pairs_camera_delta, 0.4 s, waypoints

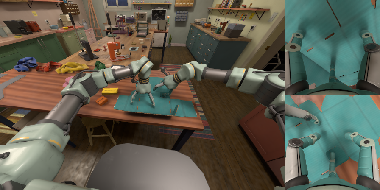R 117 -42 658, -49 32 81, 84 -8 54, 72, tips 0 -44 147, 38 22 147, -39 22 146. L 8 34 629, 0 73 68, 19 -67 72, 142, tips 0 82 146, 71 -41 146, -71 -41 147. Base. Camera 467, 0 -73 -68

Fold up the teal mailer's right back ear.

R: position x=+19 y=-22 z=-24 rotation rx=+0.0 ry=+0.2 rz=-0.1 grip=+2 thumb thumb_x=+0 thumb_y=+1 thumb_z=-1 index index_x=+0 index_y=+0 index_z=+0 middle middle_x=-2 middle_y=+3 middle_z=+1 | L: position x=+0 y=+7 z=+4 rotation rx=-0.2 ry=-0.2 rz=+0.3 grip=-9 thumb thumb_x=+0 thumb_y=-2 thumb_z=+1 index index_x=-5 index_y=+3 index_z=+2 middle middle_x=+4 middle_y=+0 middle_z=+2 | base forward=+0 left=+0 turn_left=+0.0
